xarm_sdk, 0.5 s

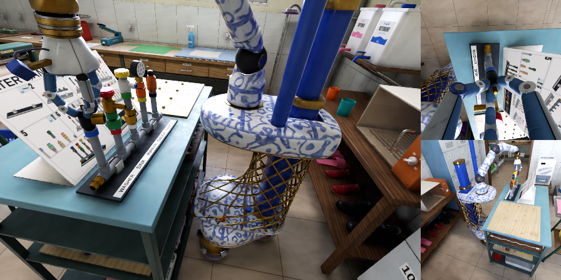R 413 421 1030, 10 -5 -99, 84 -54 11, 16, tips 0 -10 145, 17 11 147, -16 8 147. Base. Camera 99 754 1235, 9 -81 -58, -99 -16 6
arm.set_servo_cartesian([413.2, 421.2, 1030.0, 173.9, -0.8, 57.4])
arm.set_gripper_position(96)
arm.move_thumb(0.0, -9.7, 144.8)
arm.move_index(17.4, 10.9, 146.9)
arm.move_middle(-15.8, 8.0, 147.3)
base.move(0.0, 0.0, 0.0)

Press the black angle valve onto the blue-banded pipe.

arm.set_servo_cartesian([413.3, 421.7, 1024.5, 174.0, -0.9, 57.2])
arm.set_gripper_position(6)
arm.move_thumb(0.0, 6.5, 134.8)
arm.move_index(-8.9, -5.8, 129.4)
arm.move_middle(12.8, -6.4, 127.7)
